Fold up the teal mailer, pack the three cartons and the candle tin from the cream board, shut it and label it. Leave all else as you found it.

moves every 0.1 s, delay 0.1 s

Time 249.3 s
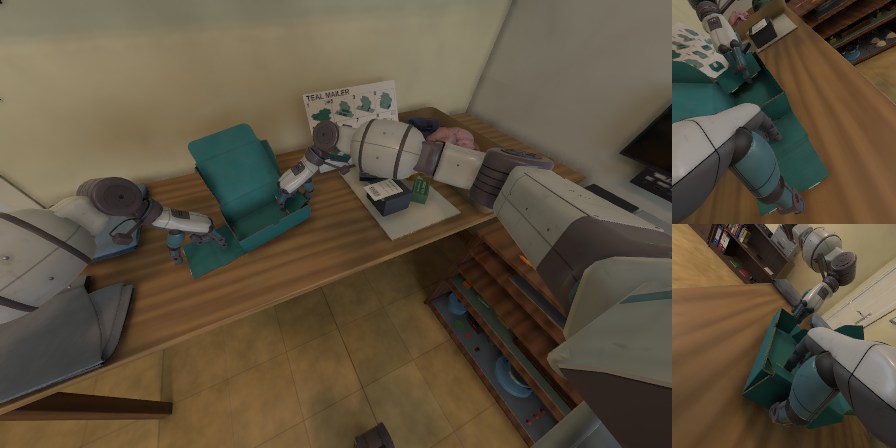C550 R464635386482598510415490448038t520518653i522597655m509554586e591576343 L401640342486599490418483445068t521503653i521382655m508446593e354581228

Rt504521497i501482497m500500496 L500512498
Rm500500496 L500512498i501499499
Rt505519498i502484498m500500497
Rt505517498i501486498m500500497
Rt503512499i500499500m500500497 L500511499i502498500
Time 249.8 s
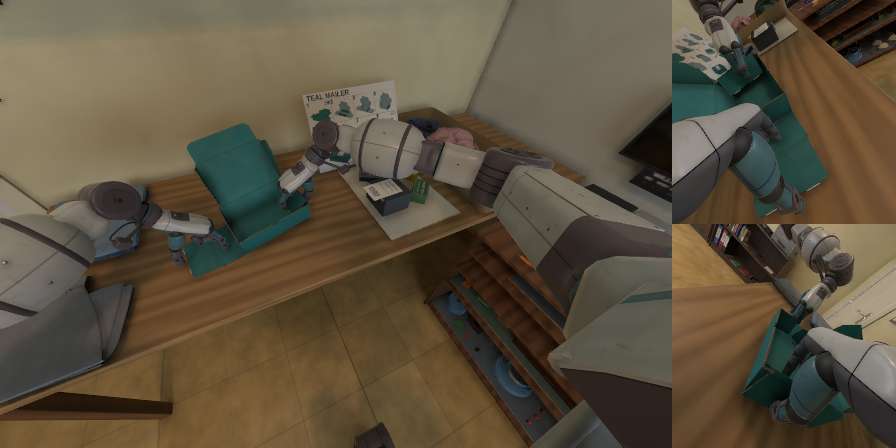C549 R464635386483598510415490448030t521521653i522587654m509556581e590576344 L401641342488599493418486444068t521503653i520383654m508446593e354582227

Rt503508499i499503500
R499501500500499498500t503506500i499504501m500500499
R500501502502498496500t502505500i499504501m500499502 Li503497501
R500500503504497494500t502504500m500499504 Li503496501
R501500503504496493500t500503500i500502500m500499505
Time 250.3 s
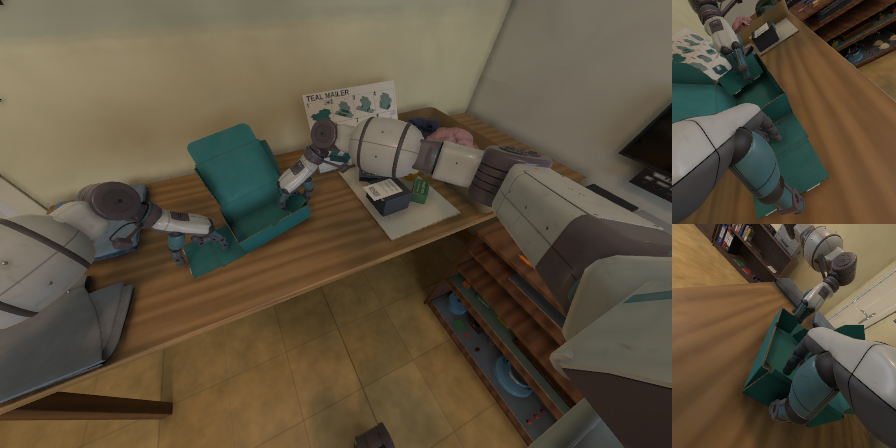C549 R464635387485598512416494446032t522522654i522593655m509555580e590575344 L401641342489599493418487444068t521503653i521383655m508446593e354582227

R501500504504496493500t499501500m500500505
R502501505504496493500i500499499m500500505
R500501504506498491500t500509498i501491499 Li503496499
R498501502508501488500t500510498i501490499m500500501
R497503500509502486500t500505499i501494500
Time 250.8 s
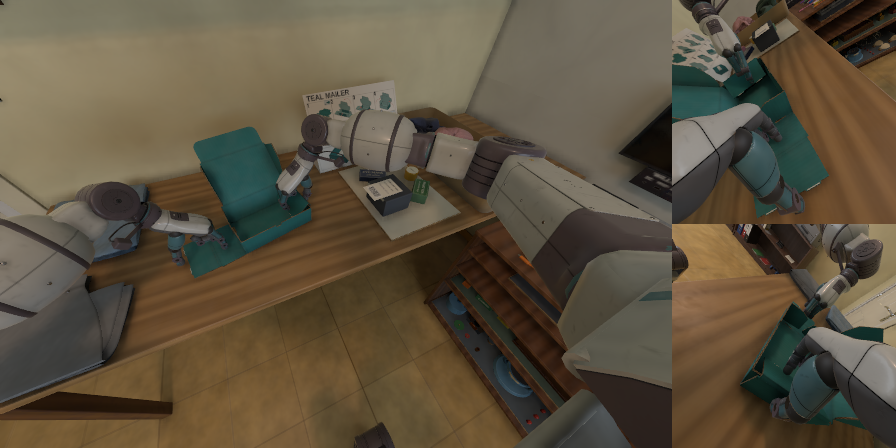C549 R465635388498598520419510442027t522526653i522592654m509554587e586572347 L401641342489599493418487444068t521503653i521383655m508446593e353582227

R497503500510503486500t500504500i501495500
R497505500510503486500e484484508
R498507501510503486500m500500501
R500508503509502488500
R501509504506502491500
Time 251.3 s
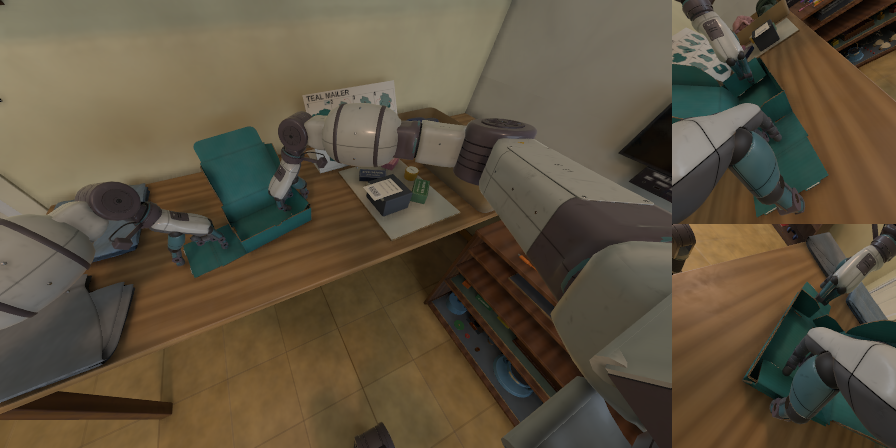C549 R465634388520591536422537450029t522523654i522591654m509554588e577563351 L401641342488599493418486444069t521503653i521381654m508446593e354582227

R503510505505502493500t500510498i500494499
R504511506505502493500
R505511507505502492500t500512498i500492499m500500499
R505512507505502492500t501513498i501490499
Rt501514498m500500498
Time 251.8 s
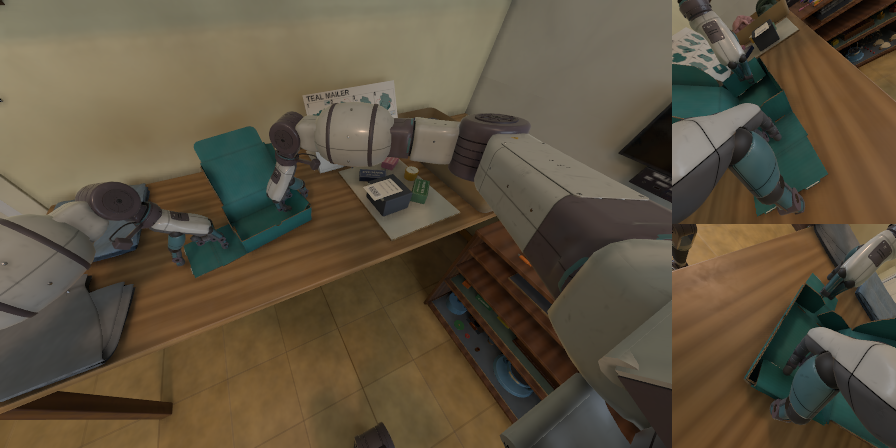C549 R465633389526588539423543453031t521522654i522592654m509555588e575562352 L401641342488599493418486444069t521503653i521380654m508446593e354582228

R506514506t501516498i501488499 Li503500501
R506515506502501496500 Li503501501
R507516506t502517497i502486498m500500499 Li503502501
R507517506502501496500t502518497i502485498
R507518506 Li503503501
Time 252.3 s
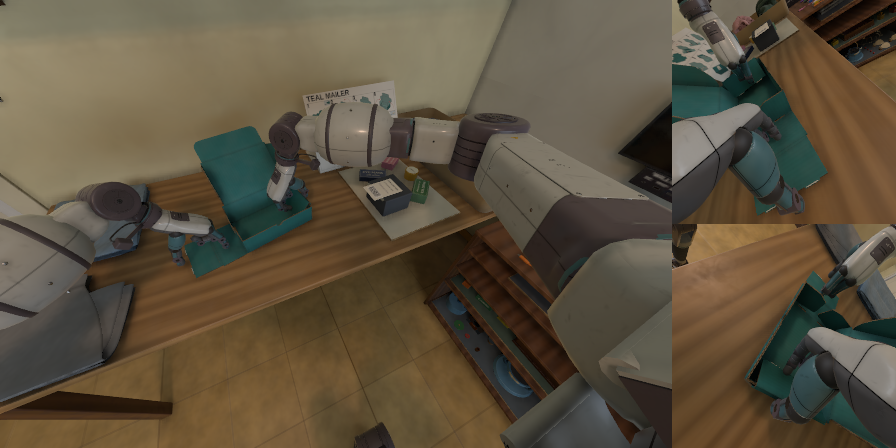C549 R465634389526588540423544453030t521523654i522592654m509555585e575562352 L401641342488599493418487444070t521503653i521379654m508446593e354583228

R508519507502500496500t502520496i502483498m500500498
R508520507501500496500 Li503504501
R509520507t502521496i502481497
R509522507t503522496i503480497m500500499 Li503505501
R509522506502501495500
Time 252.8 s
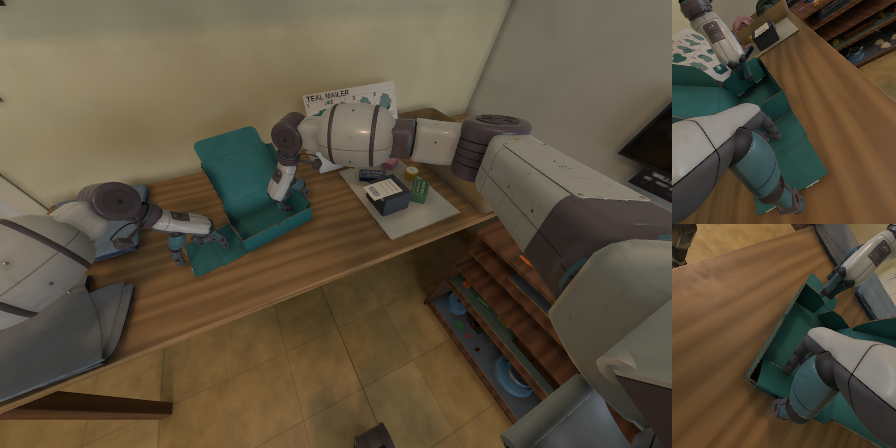C549 R466634389524589539423542452029t520524653i522592654m509555584e576563352 L401641343488599493418487444070t521503653i521380654m508446593e354583228

Rt503523495i503478496m500500499 Li503506502
hold
Rt503525495i503477496m500501498
Rt503526494i503476495 Li503507501
R508521506501500495500t503525494m500500499
R506518505500500496500t503516497i502484498m500499503
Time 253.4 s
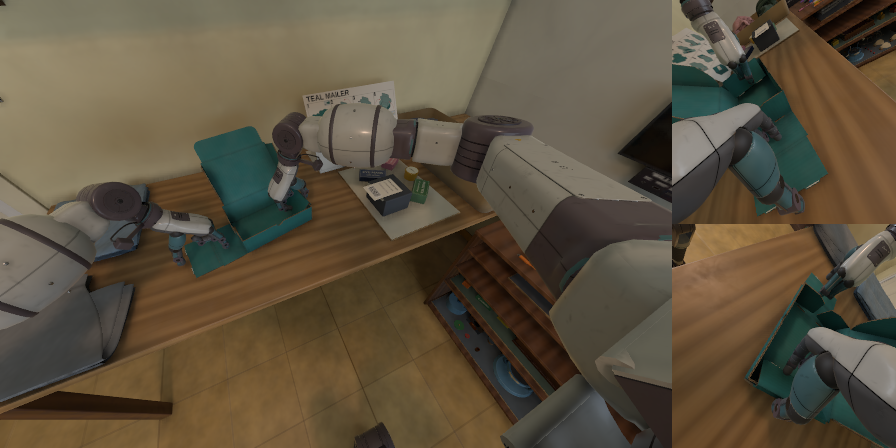C549 R466634389524589539422541453029t520525653i522592654m509555581e577563352 L401641343488599493418487444069t521503653i521380655m508446593e354583228

R504514504500500497500t502502500i501497500m500500507 Li503507502
R502511503499500498500t502495500i500503500m500500508 Li503507502
R500508502499500499500t501494500i499504500m500500508
R498504501498499500500t501495500i500505501
R496500500498499502500t500499500m500500503 Li503506501
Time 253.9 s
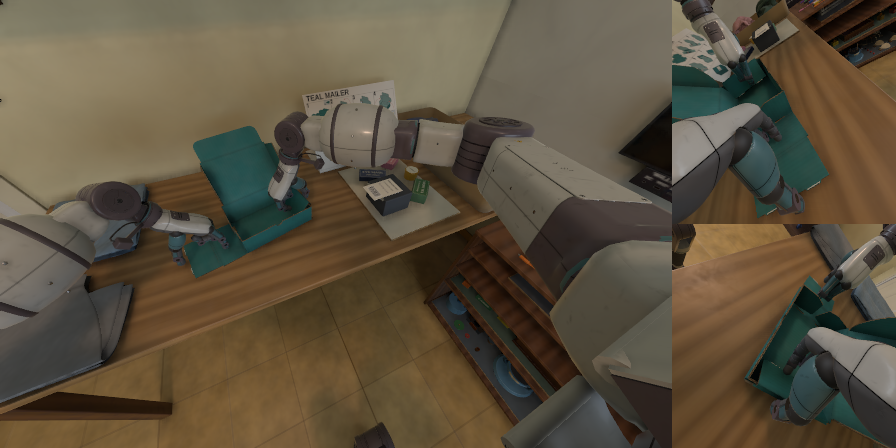C549 R466634388522591536422538451033t521521653i521595654m509555590e577564351 L402641342489599493418487444068t521503653i522382655m508446593e354582227

R498501500496499505500i500501501
R500505500494498508500i500501500e511506496
R501507501493498510500t500506500i500496500
R500508501493498510500t501512499i501489499m500500497 Li502506501
R500511500494498507500t501520497i502482497m500499496
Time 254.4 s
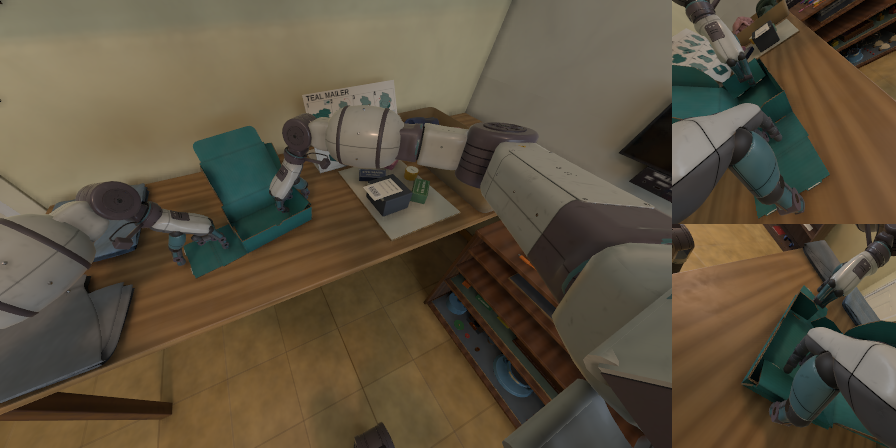C549 R464635388509595529420524446035t521520653i521596655m509555593e581568349 L401641342489599493418487444068t521503653i522382655m508446593e354582227

R499511500496499505500t502521497i503482497
R498512498497499504500t501517498i501489498m500500496
R498515498497499503500t501512499i500497500m500500496 Li502505501
R498518498497499502500t502509499i500501500m500500496
R498522498t501507500i499502501m500500496
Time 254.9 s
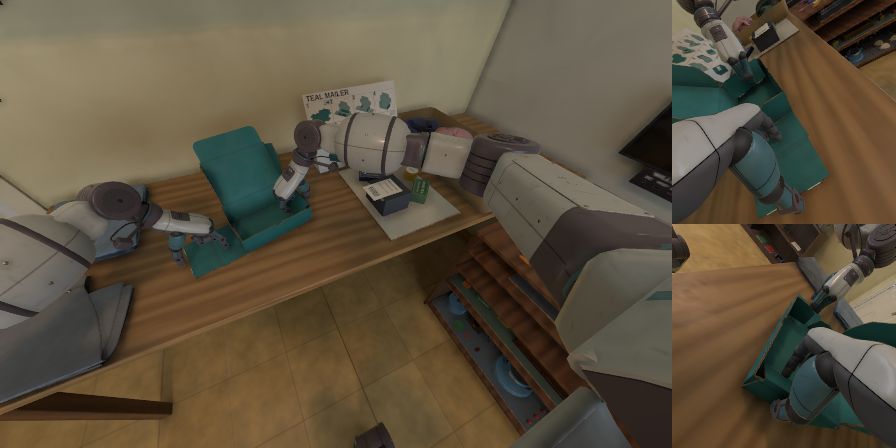C549 R464638388501597524419515443027t520523653i523585653m509554587e583571348 L401641342489599493418487444068t521503653i522382654m508446593e353583227

R499524499t501507500i499503501m500500496
R498520499t502506500i500501501m500501498 Li502505502
R499514499i499503500m500501501
R499514500t501506499i499504500m500500504
Ri499505501m500500505 Li502506501
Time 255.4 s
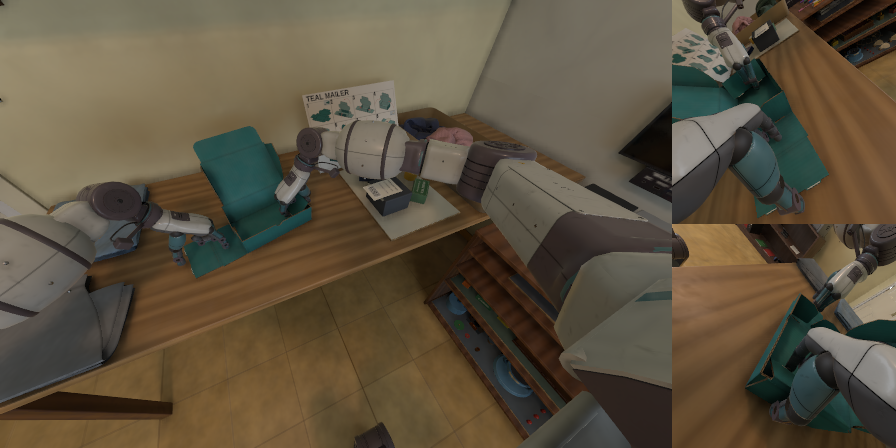C549 R464643388500598522419512443031t520519654i522587654m509555582e583574347 L401641342488599493418487444069t521503653i521381655m508446593e353583228

Ri499505501
Rt501506500m500500504
Ri499506501
R499513499m500500503 B500499500
Rm500500503 L497511498 B501498501
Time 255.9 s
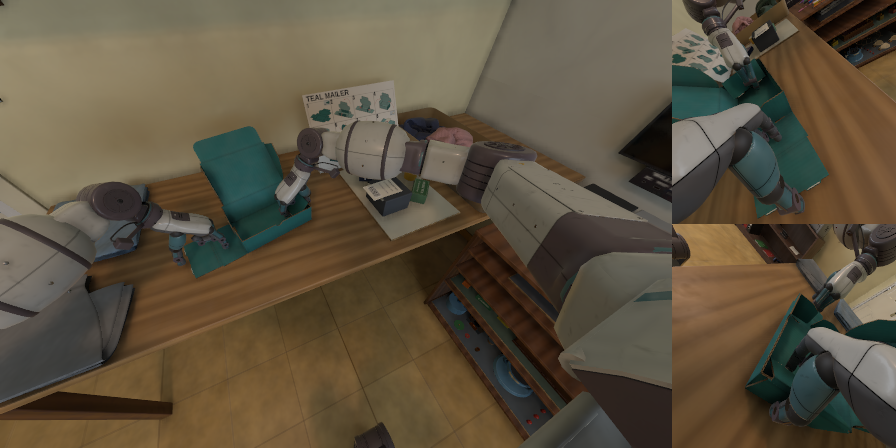C549 R464643388499598522419512443031t521519654i522587653m509554588e583574347 L401641342489599493418487444068t521503653i521382655m508446593e353583228

R499513498 B501497502
R499513498500500498500 L497511498 B502496503
R499513497 L497511497497502504500i503506501 B502495503
R499513496500501498500 L496511497 B502494503
R499513496 L496511497 B502493504
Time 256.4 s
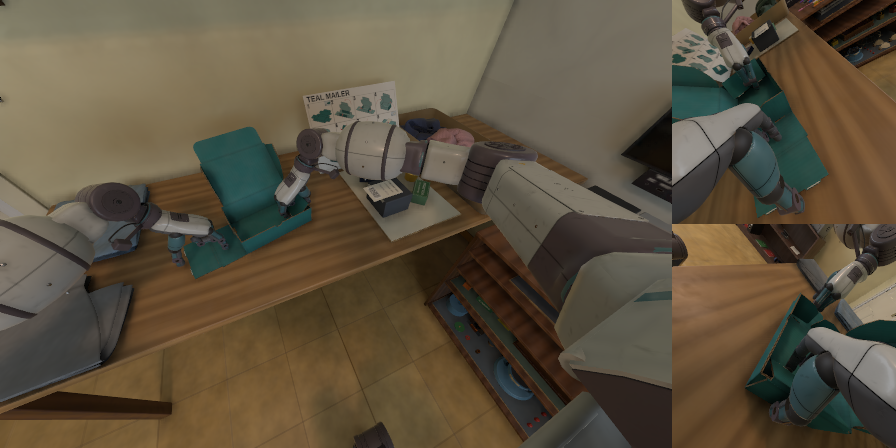C549 R464643386499598522419512443032t521519654i523587653m509554590e583574347 L401641342488599493418486445069t521503653i521381654m508446593e353583227

R499513495 L496511496496502503500 B503492504
R499513494500501498500m500500501e500500500 L496511496 B504491505
R498513494e501500500 L496511496 B504490505
R498513494500501498500e500500500 L496511495497502503500i503507501 B504489506
R498513493500501499500 L496511495 B504488507
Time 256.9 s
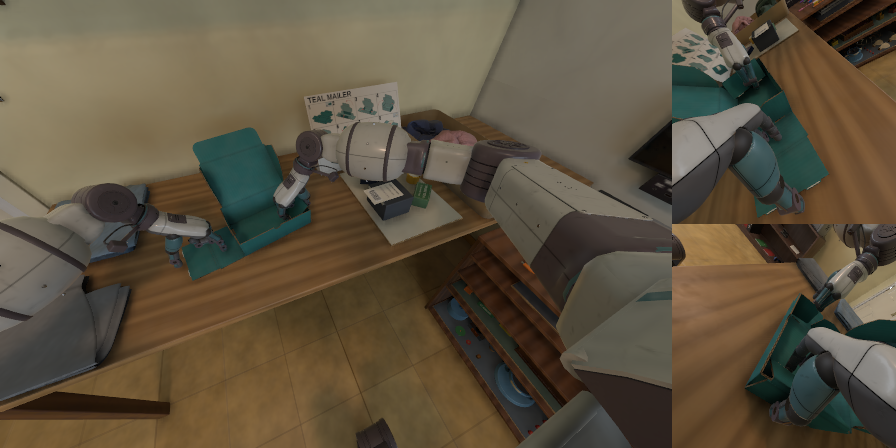C549 R463642383500598522418512445032t521518654i523586653m509554590e584573347 L400641340488599493417487446069t521503653i521381654m508446593e353582225

R499513493 L495511495497502504500 B505487507
R498513492500501498500 L495510494496503504500i503508502 B505487507
R498513492500502498500 L494510494 B506486508
R498513492 L494511494497503503500 B506486508
R498513491 L494511493 B506485509
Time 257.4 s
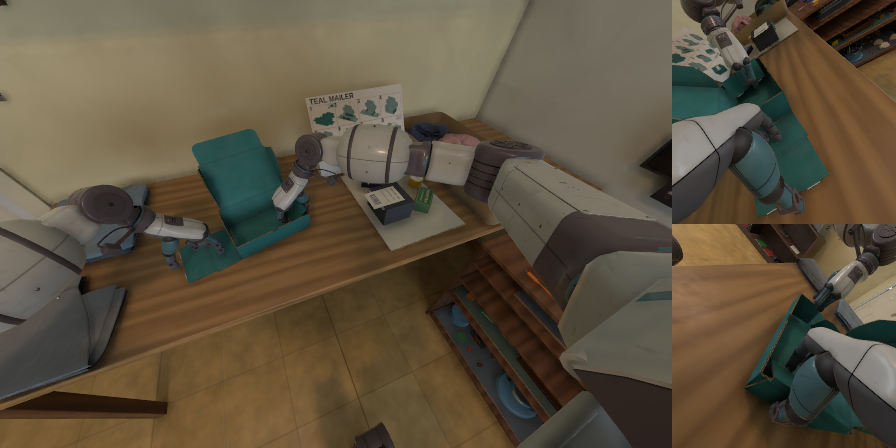C549 R463643380500598522416512447032t521518654i523586653m509554590e586573347 L398641338488599494415486448069t521503653i521381654m508446593e352582224

R497513491500502498500 L494511493497502503500 B506484509
R497513491 L493511493496502503500 B506484509
R497513491500502498500 L493511493496503503500i503509502 B506483509
R497513491 L493510493 B506483509
R497513490500502499500 L493511493497503504500i503510502 B507483509
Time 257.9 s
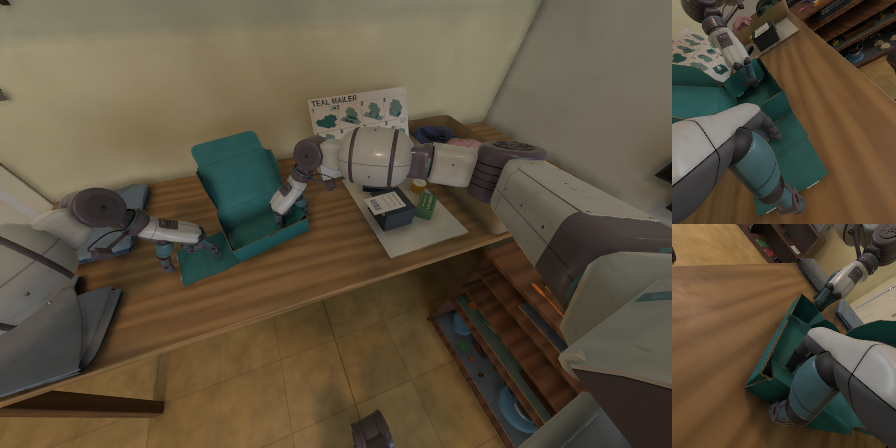C549 R463643375501598522415513449032t521518654i523586653m509554590e587573346 L396641335488599494414487451069t521503653i521380654m508446593e351581221

R497513490500502499500 L494510493497503504500 B507483509
R496513490499502498500 L493511493497503503500 B507483510
R496513490500502498500 L493511493497503503500 B506482510
R496513490500502498500 L493511492497503503500i502510502 B506483510
R496513490 L493510492497503504500 B507483509
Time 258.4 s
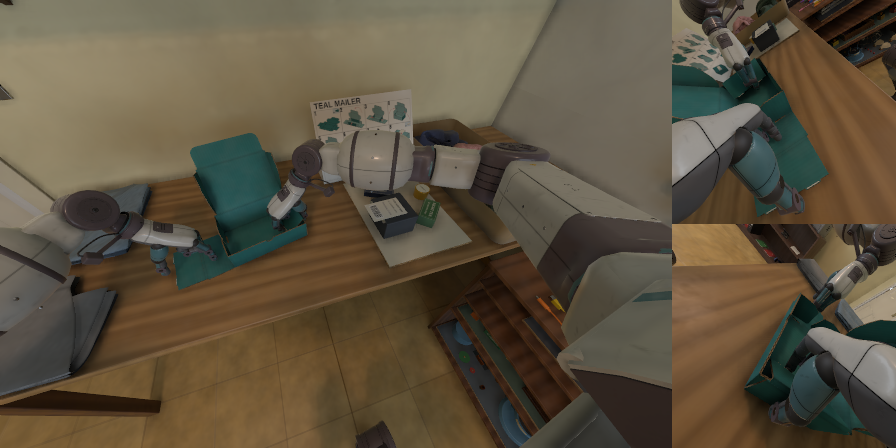C549 R462643370502598522413512452032t521517654i523585653m509555591e588574345 L394641332488599495412487454069t521503653i521381654m508446593e350581218

R496513490500502498500 L493510493497503504500i503511502 B507483509
R496513490 L492511494 B507483509
R496513491500502498500 L492511494497503503500e498496500 B506483510
R496513491 L492511493 B506484509
R496513491500502498500e498501500 L492511493497503503500 B506484509
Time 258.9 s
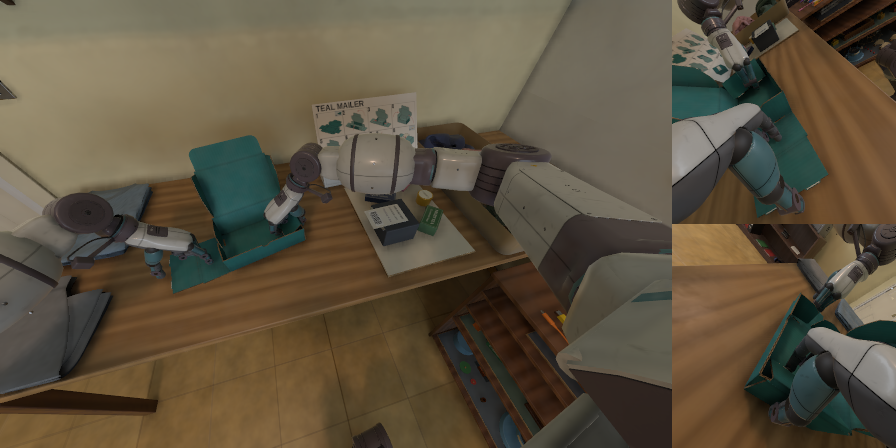C549 R461642366503598522412512455033t521516654i523584653m509555591e589574344 L393641330487599495411487456069t521503653i521382655m508446593e348580217

R496513491 L492511493 B506485508
R496513492500501498500 L492511494497502504500 B506485508
R496513492500501498500 L492510494497502504500 B505486508
R496513493500502498500 L492511495497503504500 B505486508
R496513493 L493511495i503511502 B505487507
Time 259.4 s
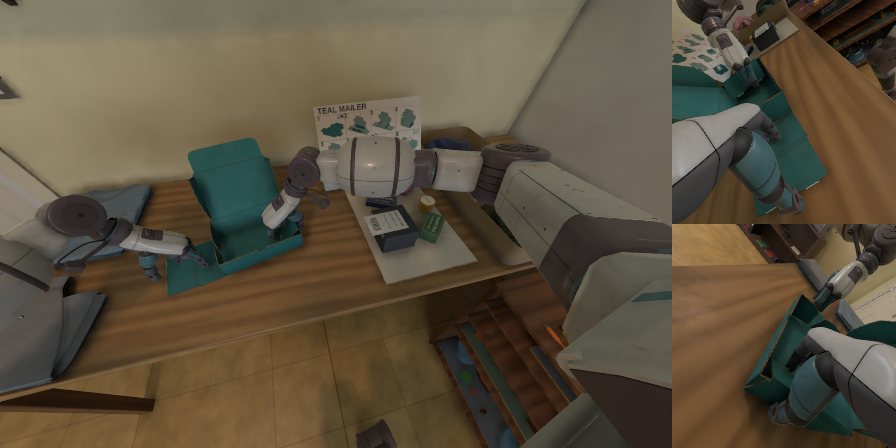C549 R460643361503598522410512457033t521516654i523584653m509555591e589574345 L390641327487599496410486459069t521503653i521381655m508446593e348579214

R496513493500501498500 L493511495 B505488507
R496513494500501498500 L493511495497502504500 B504489506
R496513494 L492511495i503511501 B504489506
R496513495500501498500 L493511495497502504500 B504490505
R496513495 L494511496 B503491505
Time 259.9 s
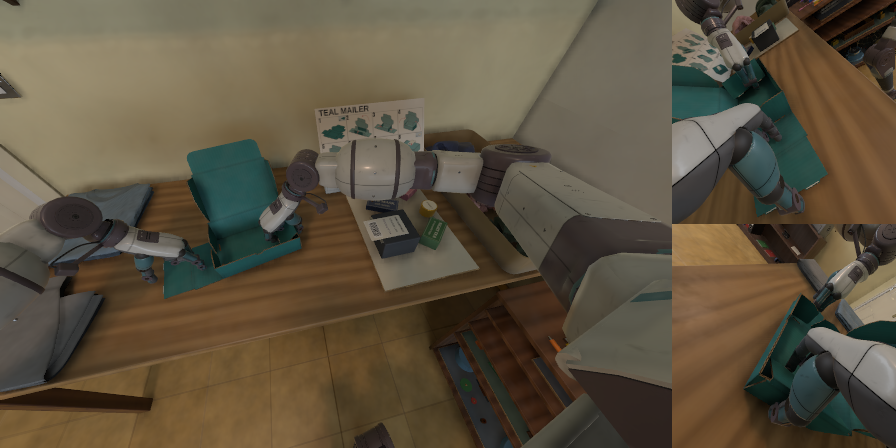C549 R459643358503598522410512459033t522516654i523584653m509555591e589574345 L389641326487599496409486460069t521503653i521381654m508446593e347579213

R496513496500501498500 L494511496497502503500 B503493504
R497513497 L493511496 B502494504
R497513497 B502495503
R497513498 L494510497i503510502 B502495503
R497513498499501498500 B502496502
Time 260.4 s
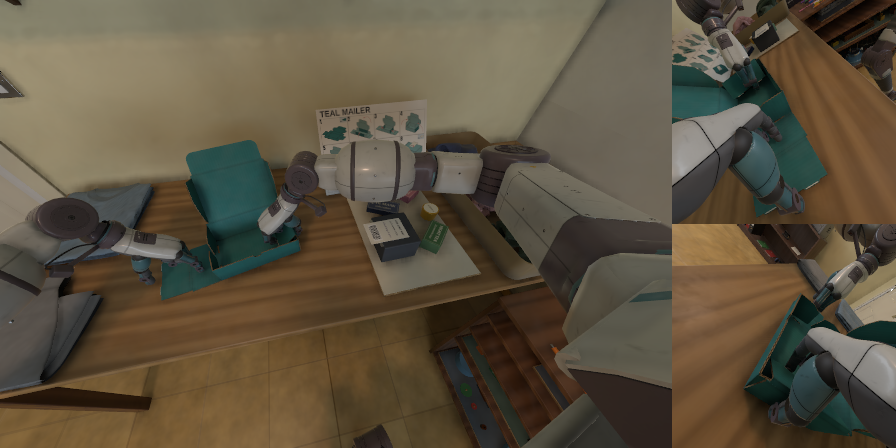C549 R458643356504598522409512460033t522516654i523584653m509555591e589575345 L388641325487599495409487462068t521503653i522383655m508446593e348578212

Li502509502
B500499500
R498513500 L496511499498501504500
L496511499i502507501
hold
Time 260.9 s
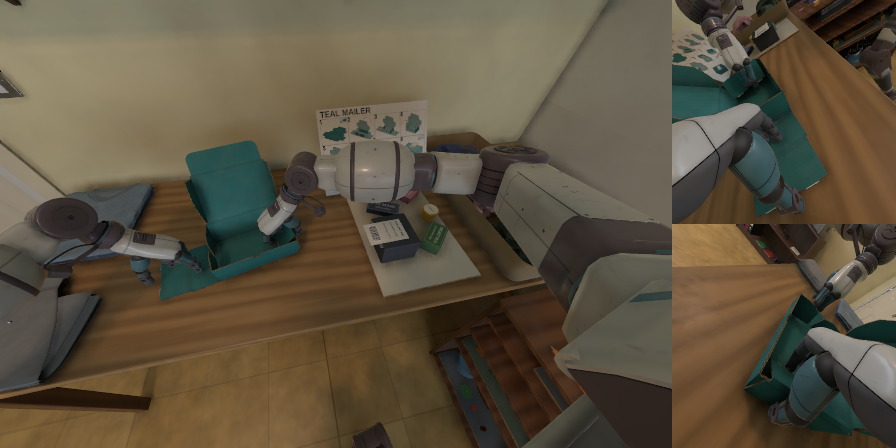C549 R458643356504598521409512460033t521516654i523584653m509555591e589575345 L388641325487599496409486462067t521503653i522384655m508446593e348578212

Li501507501
Li501506501
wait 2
R498504502500500500500 L497488501500500500500t500504500i501501502
R498505502 L495472500500499500500t500505500i501499502
R498507501 L494454497500498501500i500494500
R500509499 L496450492499497501500i499494498e492477493
L497454493498494498500
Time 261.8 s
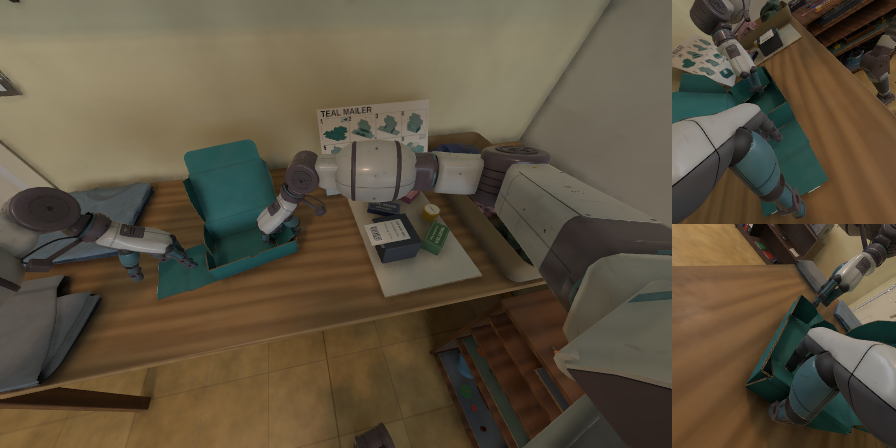C550 R458642356503598521409511460032t521519654i522588654m509555591e590575344 L387631323488599496409487461073t521507653i523382656m508446593e347575210

L499465496498492495500
L502482500497490491500i499498500
L505495502497489487500
R501509500 L506503504496487485500
L506504504496487485500
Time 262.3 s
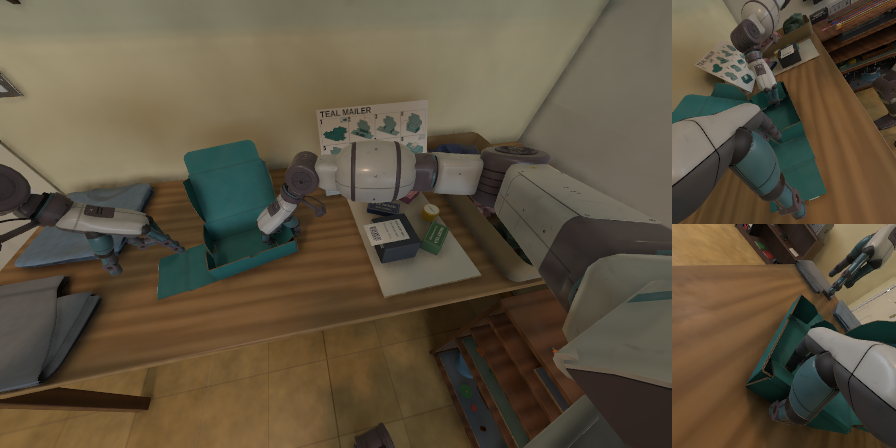C549 R458643356502598521409511460031t521520654i522588654m509555591e590575344 L388616321499600492414495449076t521508653i521376655m508446593e345570206

L506503504497487485500
L506504503497487485500
L506504503497486485500
L506504504497486485500
L507504504497487485500e500504487
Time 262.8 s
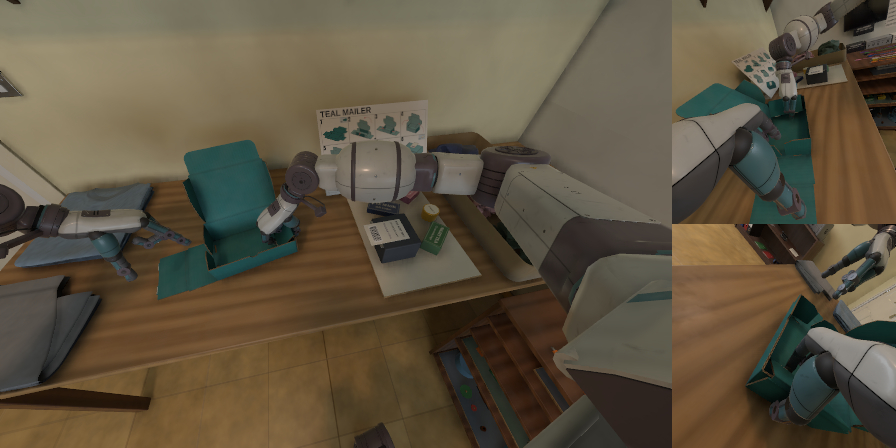C549 R458643356502598521409511460031t521520654i522588654m509555591e590575344 L393617323530595489431513429076t521508653i521377655m508446593e346575201

L507504503497487485500e501505487
L507504503497487486500
L507505502497487486500
L507504503498487485500
L507505502497487485500
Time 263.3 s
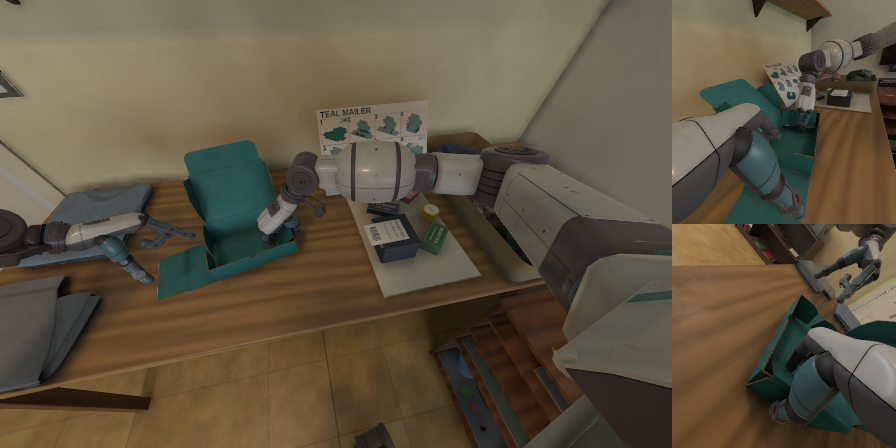C549 R458643356502598521409511460031t521520654i522588654m509555591e590575344 L397618324552585493451523416076t521508653i521377655m508446593e346578196

L507505502497486485500
L508505502497486485500
L508505502497487485500
L508504502497487485500
L508505502497487486500
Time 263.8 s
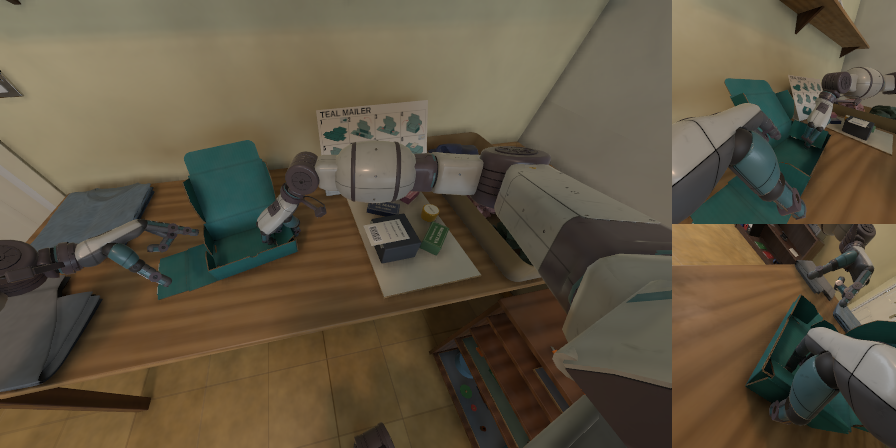C549 R458643356502598521409511460031t521520654i522588654m509555591e590575344 L403619326574567504481527406076t521508653i521377655m508446593e348583187

L508505502497486486500e503506484
L508504502498486485500e503506485
L509505502497487485500e505509485
L510505502497487485500e507513486
L510505502497487486500e509517485
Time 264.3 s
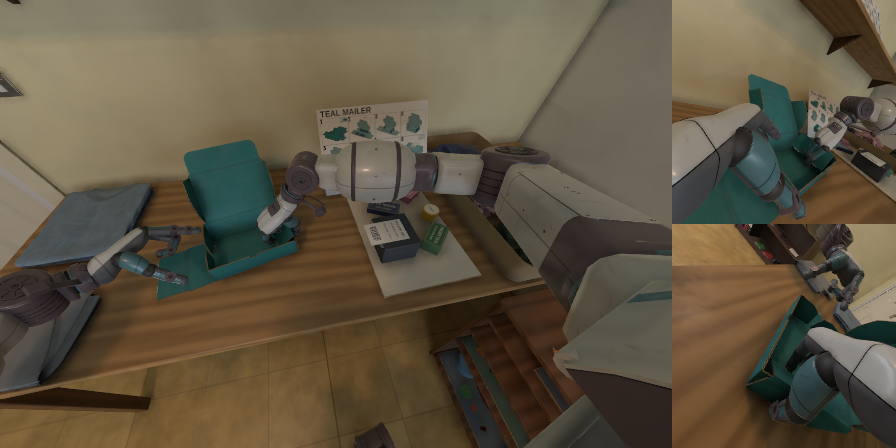C549 R458643356502598521409511460031t521520654i522588654m509555591e590575344 L407619327585549518507524403076t521508653i521377655m508446593e349585181

L510506501497487485500e512522483
L509504502497487486500e514523484
L506503502498491491500e510516489
Le504507495
hold
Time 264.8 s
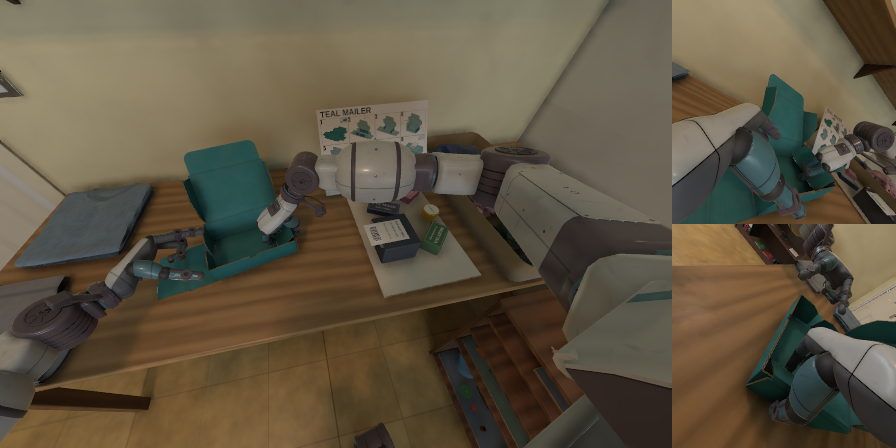C549 R458643356502598521409511460031t521520654i522588654m509555591e590575344 L412620328589531535532514406076t521508653i521377655m508446593e355594174

hold
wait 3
L499502501
hold
hold
hold
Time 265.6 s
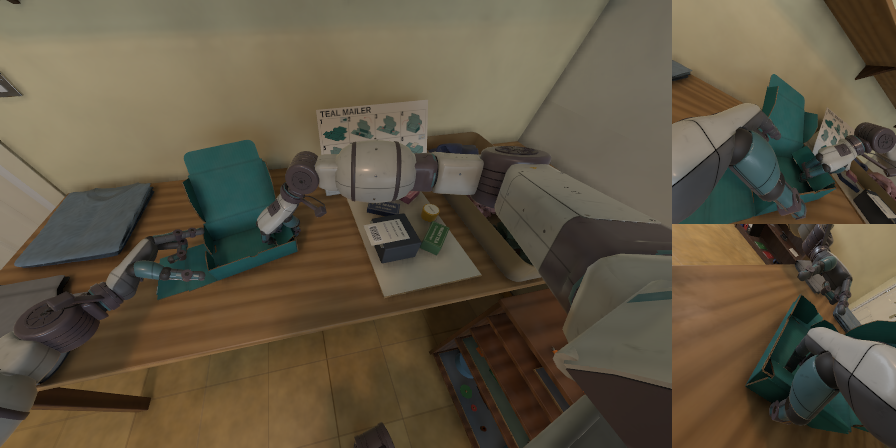C549 R458642356502598521409511460031t521520654i522588654m509555591e590575344 L411620328589531535532515406076t521508653i521377655m508446593e355594173

R501512500 L503509504
R501516500 L506517507499501501500e507514507
R501519500 L509523508499501502500
R502522500 L507521509499501502500
R502522500 L504516510
L499507512499500501500
